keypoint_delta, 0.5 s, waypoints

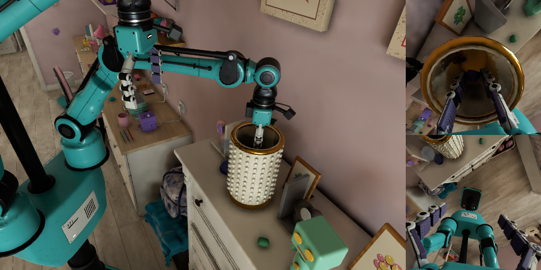R -134 305 574, 0 100 0, -30 0 -95, 116. L 173 559 696, 0 100 0, -19 0 -98, 35. Camera 779, 0 59 81, 100 0 0

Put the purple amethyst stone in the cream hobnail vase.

R499500500500500500500500500 L500549500496500485502500514
